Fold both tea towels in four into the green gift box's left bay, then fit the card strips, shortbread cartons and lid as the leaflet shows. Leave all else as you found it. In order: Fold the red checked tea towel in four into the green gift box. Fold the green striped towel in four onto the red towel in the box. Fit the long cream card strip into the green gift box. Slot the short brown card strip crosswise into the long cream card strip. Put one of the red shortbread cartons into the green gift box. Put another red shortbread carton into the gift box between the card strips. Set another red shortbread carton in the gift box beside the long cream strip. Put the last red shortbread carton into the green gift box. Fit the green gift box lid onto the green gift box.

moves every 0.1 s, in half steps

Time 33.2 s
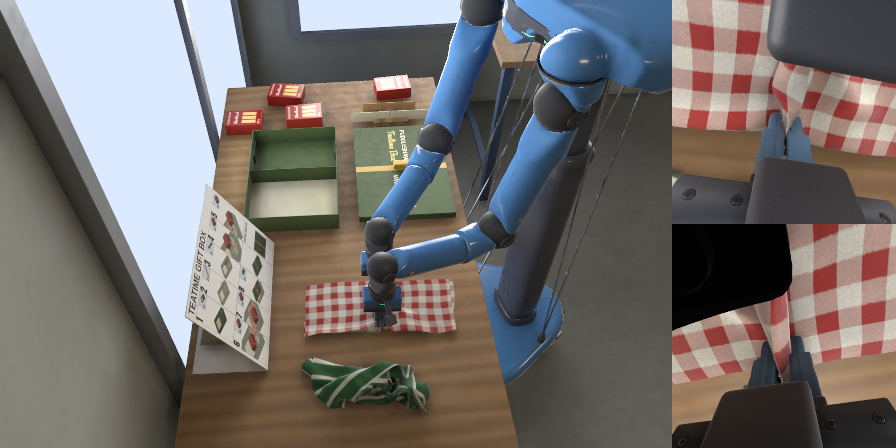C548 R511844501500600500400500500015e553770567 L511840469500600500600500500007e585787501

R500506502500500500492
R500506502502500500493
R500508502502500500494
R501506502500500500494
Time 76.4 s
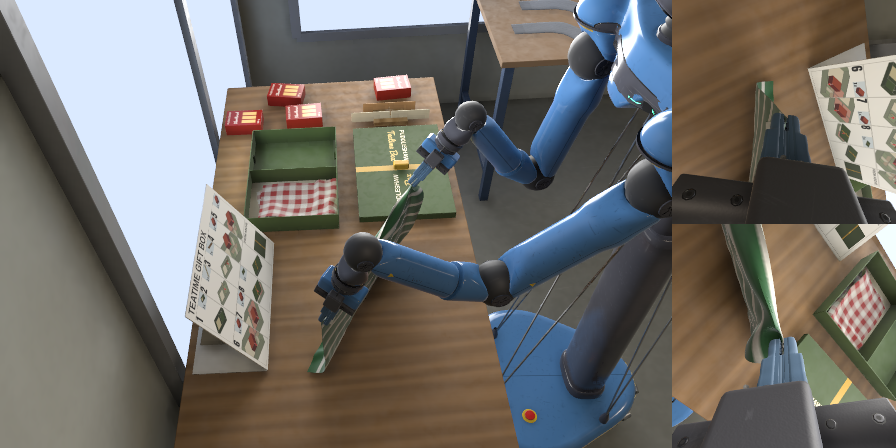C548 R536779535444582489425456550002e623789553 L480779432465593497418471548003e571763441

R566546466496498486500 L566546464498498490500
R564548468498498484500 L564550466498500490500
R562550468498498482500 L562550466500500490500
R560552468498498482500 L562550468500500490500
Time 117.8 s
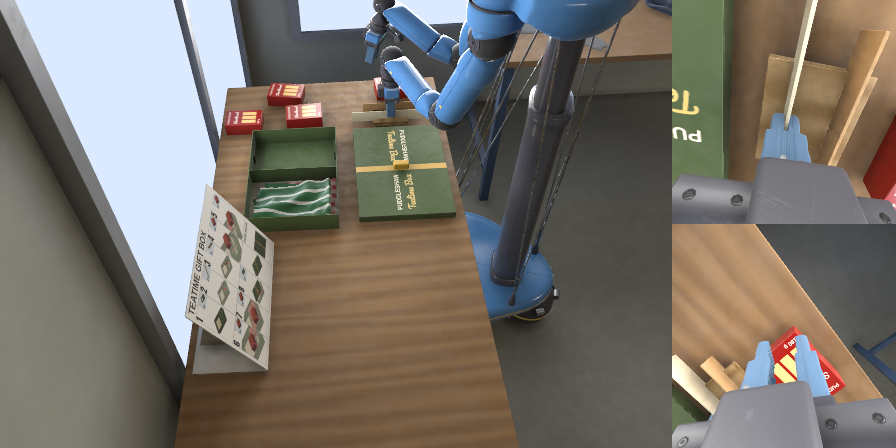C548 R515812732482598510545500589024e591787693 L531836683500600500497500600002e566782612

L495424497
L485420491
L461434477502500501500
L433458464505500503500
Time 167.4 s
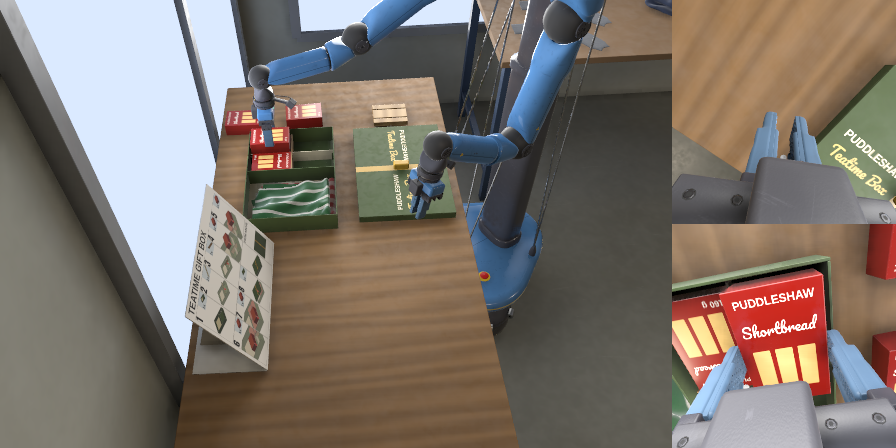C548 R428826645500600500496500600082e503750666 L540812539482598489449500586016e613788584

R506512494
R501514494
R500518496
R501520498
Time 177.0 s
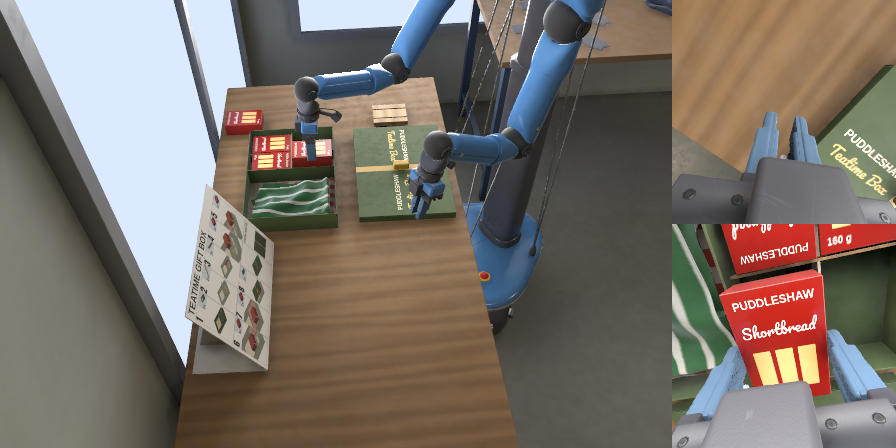C548 R463823623499600500497500600082e532775662 L540812539482598489449500586016e613788584

R499522502
R495514504
R494512506
R496512507
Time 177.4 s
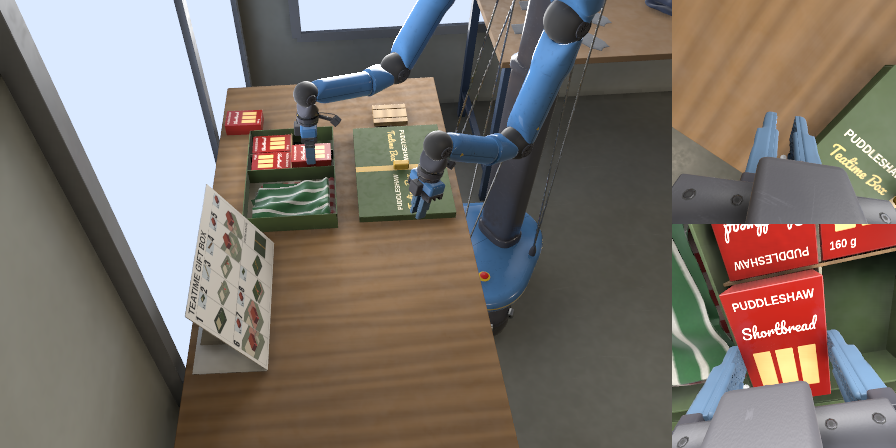C548 R462827623499600500497500600082e532775662 L540812539482598489449500586016e613788584

R499516506
R501522503
R502524501
R503522499500500500510
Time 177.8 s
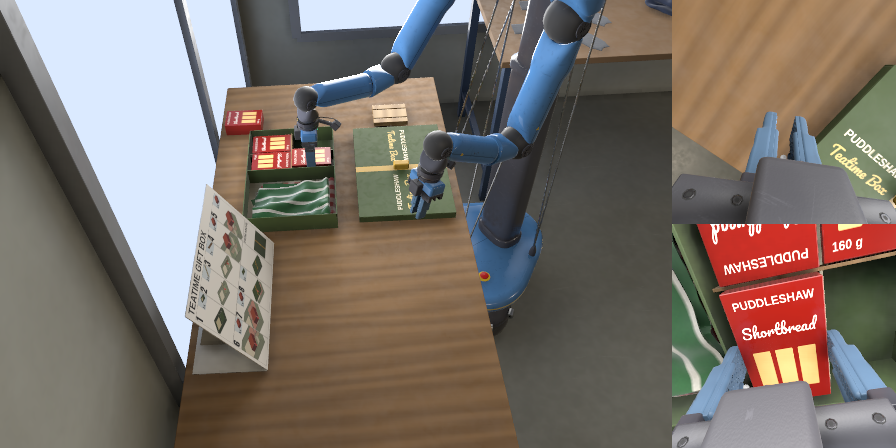C548 R462832624499600500497500600082e532776663 L540812539482598489449500586016e613788584

R503512499500500500504
hold
hold
hold
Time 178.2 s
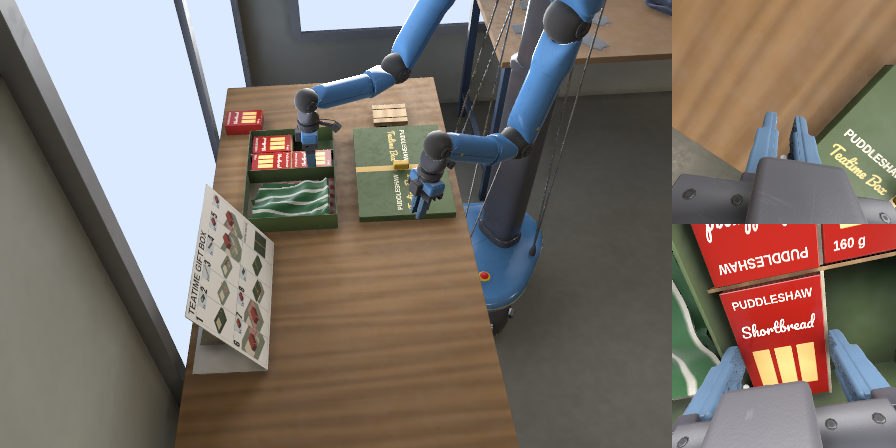C548 R462833624499600500497500600086e533776663 L540812539482598489449500586016e613788584

hold
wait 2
R500472500
R497444501
R491426506499500502500
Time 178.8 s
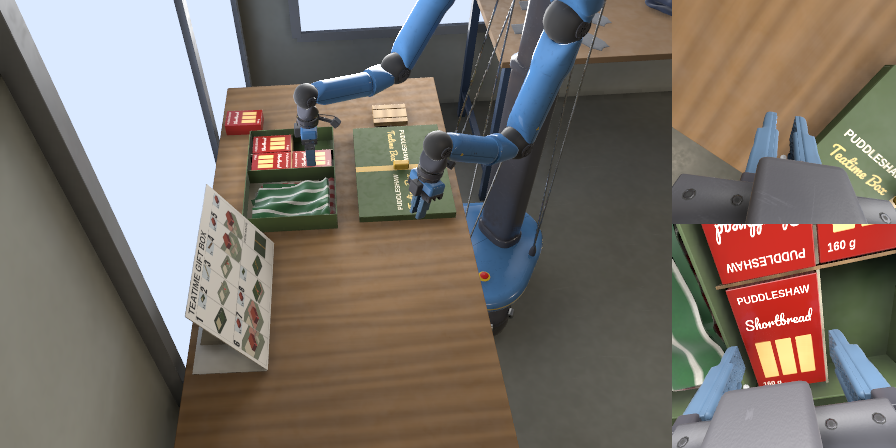C548 R462829624499600500497500600086e532775663 L540812539482598489449500586016e613787584

R482422517500500504500
R456444541501500510500
R428470564499500516503
R413488576499502521500
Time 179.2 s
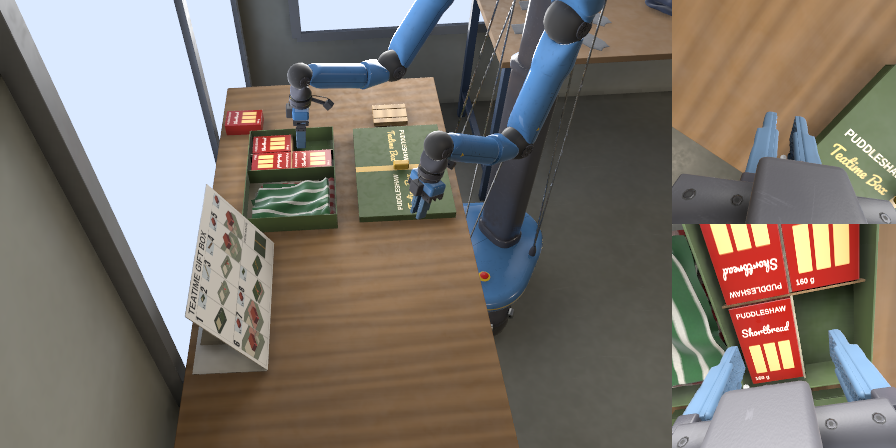C548 R453815632491600500497500600086e529774665 L540812539482598489449500586016e613788584

R411496579501502522504
R413500580501500522500
R413498580500500523500
R411498579500502523500
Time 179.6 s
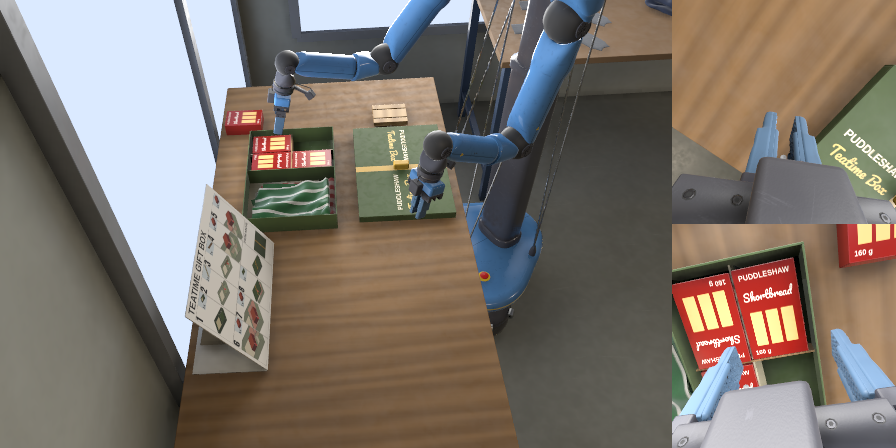C548 R433814650475597500498500600090e523772672 L540812539482598489449500586016e613788584

R412498578500502523500
R411498579500502523500
R411498579500502523503
R411496579500500523500
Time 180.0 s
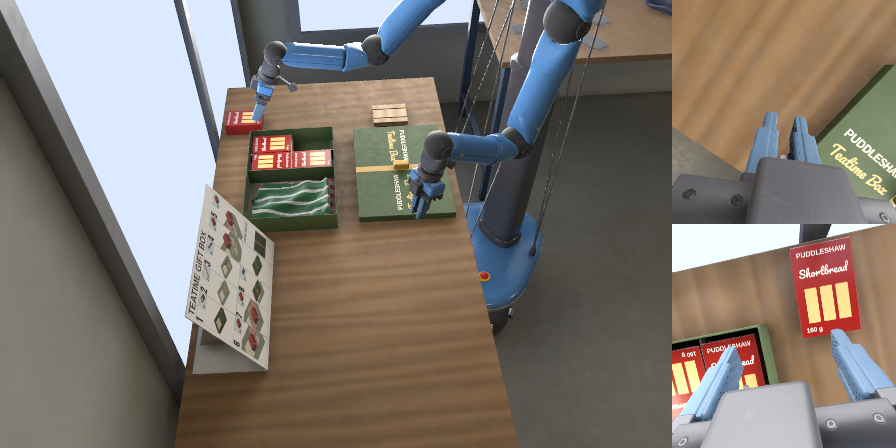C548 R413814668459591500499500600090e516768679 L540812539482598489449500586016e613788584

R416500575500500523504
R435518561498502518500
R457536539499502513500
R480546518
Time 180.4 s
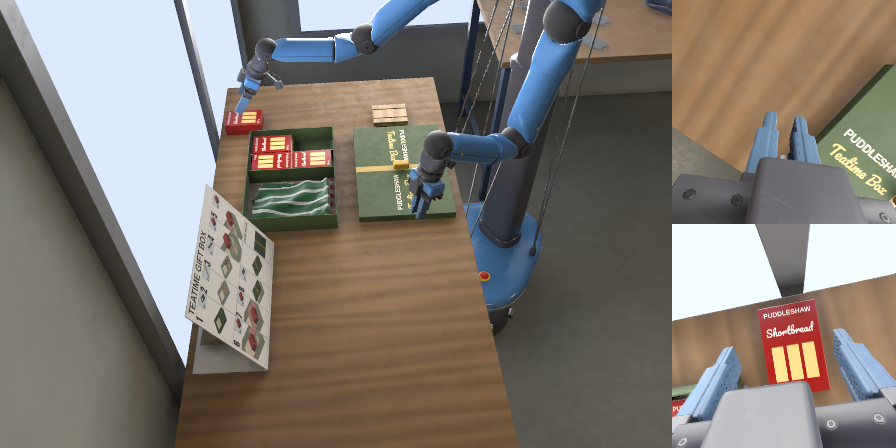C548 R399818682448585500500500600094e509762684 L540812539482598489449500586016e613788584

R493544503
R501528498
hold
hold
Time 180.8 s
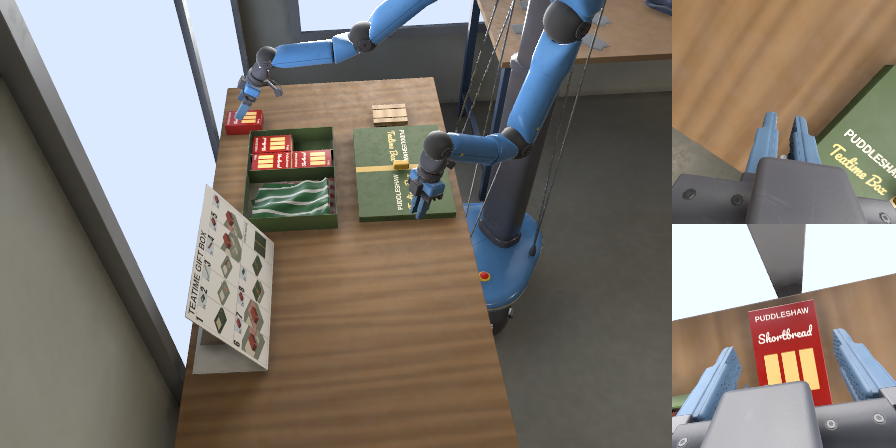C548 R398824682447585500500500600094e508760685 L540812539482598489449500586016e613788584

hold
R500516500
R500532500
R500532500
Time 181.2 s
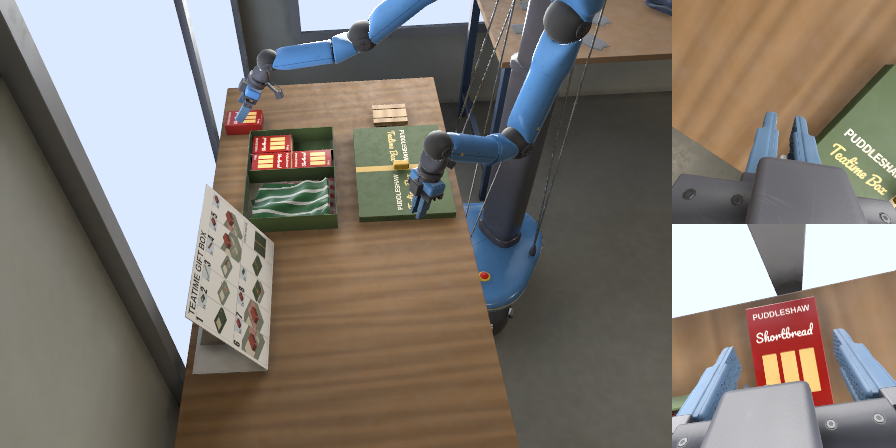C548 R398828682447585500500500600094e507759685 L540812539482598489449500586016e613788584

R500526500
R502522501
R502518501
R502510501
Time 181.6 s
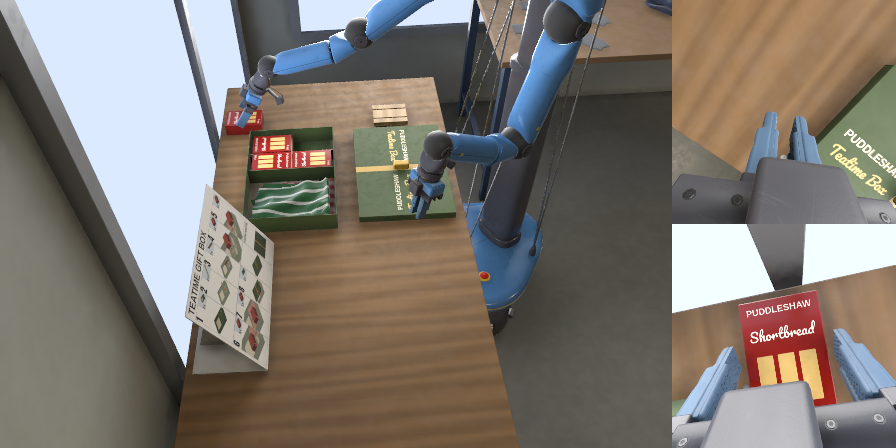C548 R398833682447585500500500600094e505756685 L540812539482598489449500586016e613788584

hold
R500500500
R500500500500500500460
R500500500500500500460
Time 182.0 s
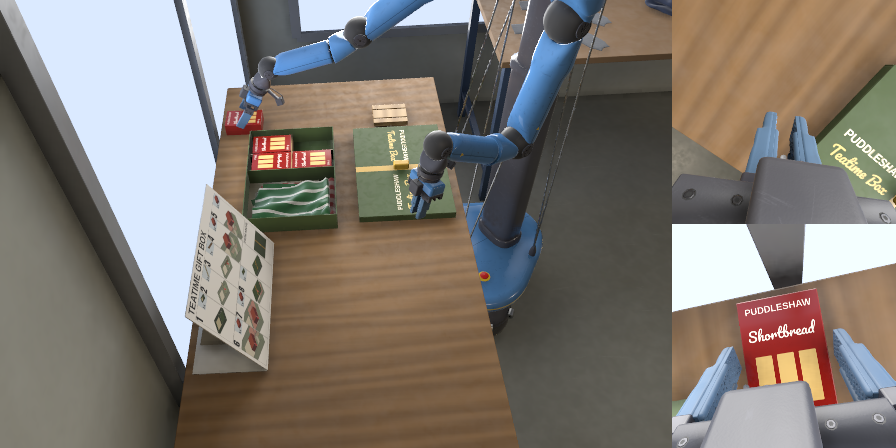C548 R398834682447585500500500600094e504756685 L540812539482598489449500586016e613788584

R500500500500500500460
R500498500
hold
R500498500500500500490
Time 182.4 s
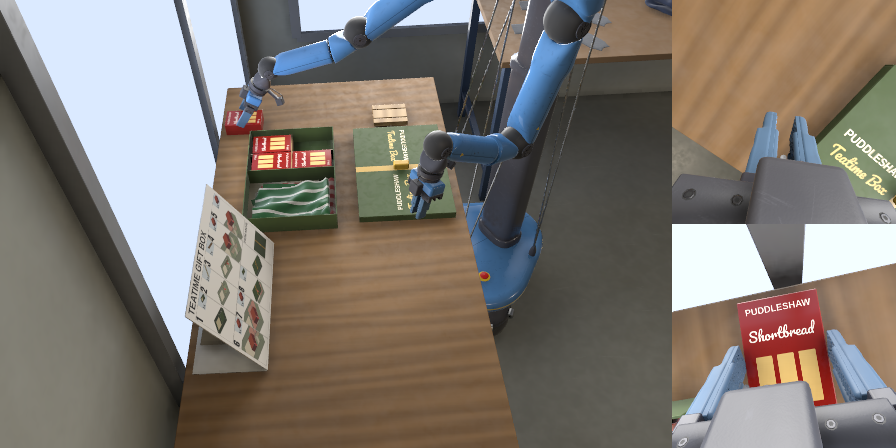C548 R398834682447585500500500600082e504756685 L540812539482598489449500586016e613788584

R500498500500500500490
R500498500500500500490
R500498500500500500490
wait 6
R500472500
R503442499
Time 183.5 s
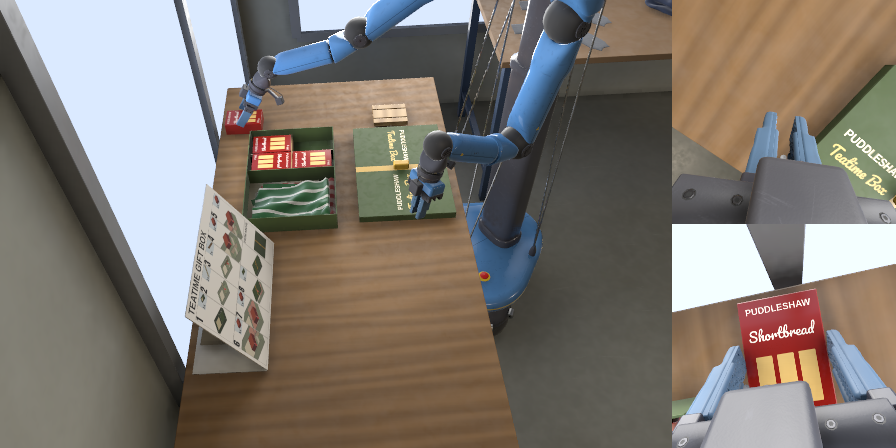C548 R398831682447585500500500600082e505757685 L540812539482598489449500586016e613788584

R506422499
R511414493
R537426478
R562450463500498500500
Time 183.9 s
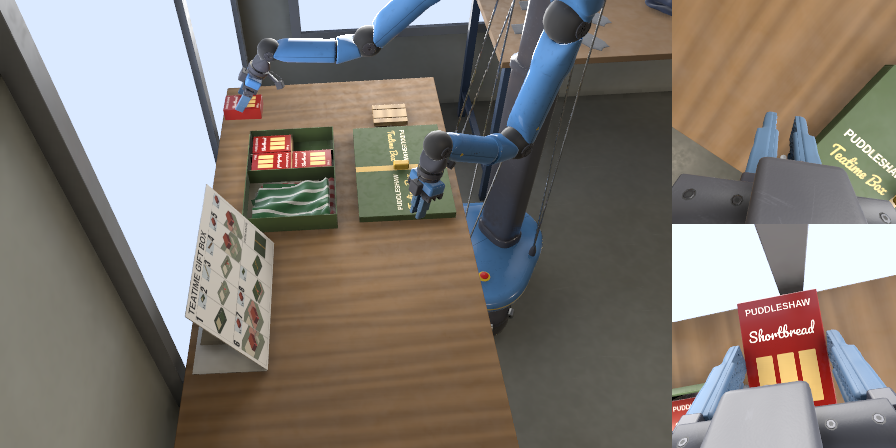C548 R402814680447585500500500600082e513765684 L540812539482598489449500586016e613787584

R582476454
R591492448
R595500445500498500500
R594500447
